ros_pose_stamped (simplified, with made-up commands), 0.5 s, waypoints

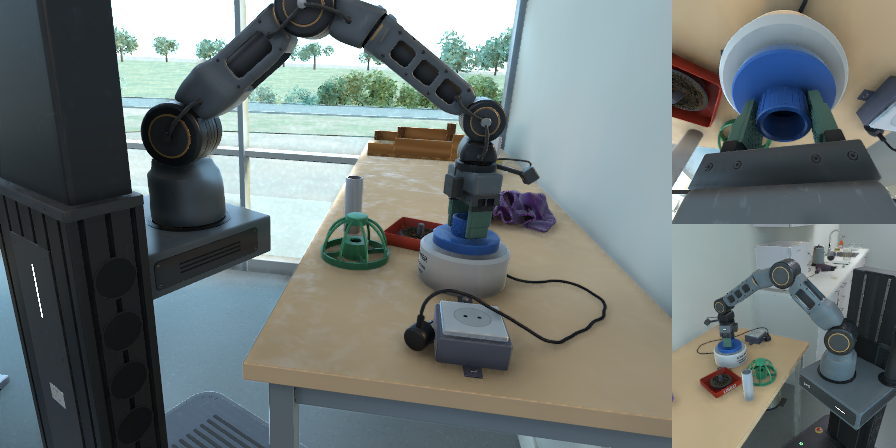R 312 -463 106, 0 0 -100, -63 -78 0, 54. Base. Camera -480 -734 382, 77 55 -33, 59 -81 4
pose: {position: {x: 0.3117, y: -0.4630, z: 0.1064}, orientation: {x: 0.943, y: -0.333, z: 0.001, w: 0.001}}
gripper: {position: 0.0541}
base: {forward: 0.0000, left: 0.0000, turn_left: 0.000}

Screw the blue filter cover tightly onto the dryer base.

pose: {position: {x: 0.3121, y: -0.4628, z: 0.1063}, orientation: {x: 0.945, y: -0.326, z: 0.001, w: 0.001}}
gripper: {position: 0.0681}
